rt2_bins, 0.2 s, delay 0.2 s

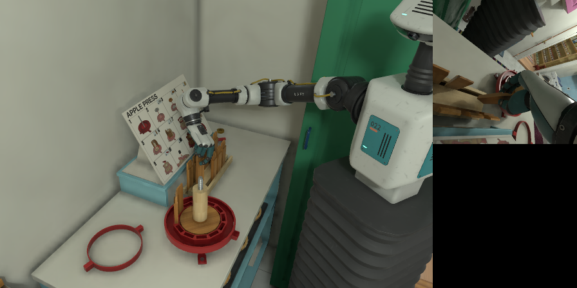R 357 -493 1007, 25 9 -96, -42 91 -2, 6, tips 15 37 124, 24 59 125, 6 57 125, -10 42 57, -21 38 55. Base. Camera 769 409 1727, -39 -74 -55, -89 45 3

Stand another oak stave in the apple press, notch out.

0 163 148 138 129 126 75 255 128 128 128 128 128 128 128 128 128 128 128 128 128 128 128 128 128 128
